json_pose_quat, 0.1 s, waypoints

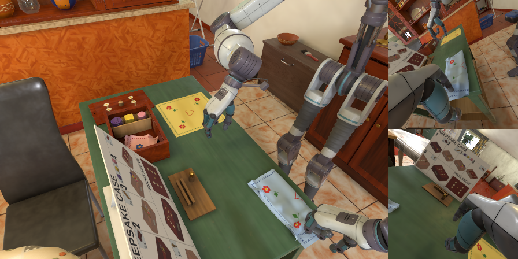R 598 -117 96, 0 1 -100, 100 -3 0, 33, tips 21 21 153, 22 94 155, 9 54 93. L 597 332 21, 0 -1 -100, -16 99 -1, 30, tips 22 -23 153, 22 -93 155, 9 -54 92. Base. Camera 1061 368 695, -44 -60 -67, -81 59 0
{"right": {"position": [0.598, -0.117, 0.096], "rotation": [0.002, -0.719, -0.695, -0.002], "gripper": 0.033, "thumb": [0.021, 0.021, 0.153], "index": [0.022, 0.094, 0.155], "middle": [0.009, 0.054, 0.093]}, "left": {"position": [0.597, 0.332, 0.021], "rotation": [0.002, 0.083, -0.997, 0.005], "gripper": 0.030, "thumb": [0.022, -0.023, 0.153], "index": [0.022, -0.093, 0.155], "middle": [0.009, -0.054, 0.092]}, "base": [0.000, 0.000, 0.000]}

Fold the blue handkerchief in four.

{"right": {"position": [0.598, -0.116, 0.096], "index": [0.021, 0.094, 0.155]}, "left": {"position": [0.599, 0.326, 0.014], "rotation": [-0.009, 0.081, -0.987, 0.136], "gripper": 0.025, "thumb": [0.021, -0.026, 0.153], "index": [0.022, -0.088, 0.155]}}
